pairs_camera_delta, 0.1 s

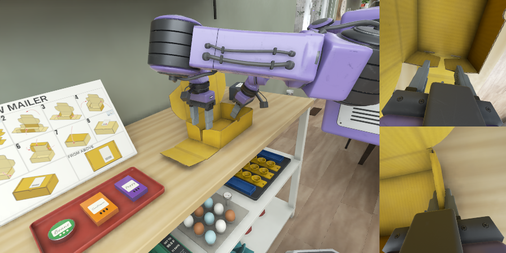R 201 -56 968, -28 67 69, 67 -38 63, 13. L 45 -12 797, 9 89 44, 72 24 -65, 55. Base. Camera 423, -10 -90 -43

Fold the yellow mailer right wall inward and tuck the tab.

R: position x=+1 y=+16 z=+9 rotation rx=-0.2 ry=+0.7 rz=-0.2 grip=-4 | L: position x=+0 y=+6 z=+3 rotation rx=-0.4 ry=+0.2 rz=-0.3 grip=+1 | base forward=+0 left=+0 turn_left=+0.0
